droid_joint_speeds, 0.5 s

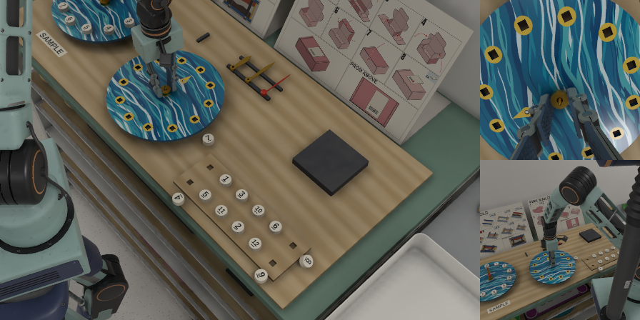R joints -70 40 -32 109 32 40 97, 361 327 68, 0 0 -100, -98 -20 0, 23. Torso joints 426. Base. Camera 187 -651 1192, 20 53 -83, 94 -35 0

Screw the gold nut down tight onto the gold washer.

[-0.31, 0.18, -0.42, 0.00, 0.42, 0.17, 1.70, 0.87, 0.000, 0.000, 0.000, 0.000]
